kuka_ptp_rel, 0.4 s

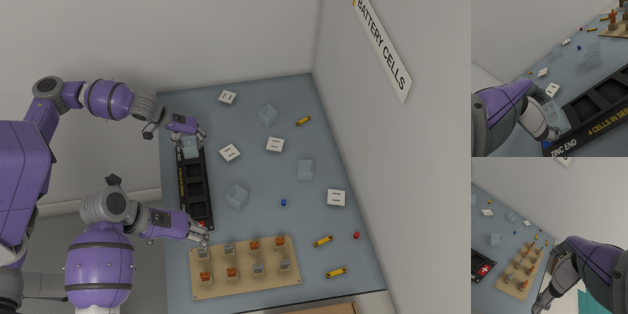R joints 153 27 -78 106 -97 100 -103, 504 -25 290, 0 0 -100, 100 0 0, 96, tips 15 -12 123, 21 106 124, 4 106 125, -13 107 122. L joints 79 86 -41 112 69 -59 31, 524 404 66, 2 1 -100, -100 -4 -2, 43, tips 15 -17 124, 23 -75 125, 6 -75 125, -10 -42 56. Torso joints 252. Base. Camera 625 -453 1179, 3 58 -82, 99 -10 -4

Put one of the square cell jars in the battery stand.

L: PTP_REL {A1 -1.04, A2 -0.04, A3 -0.62, A4 -0.07, A5 -0.97, A6 1.44, A7 0.56}
L: GRIP(28.0)
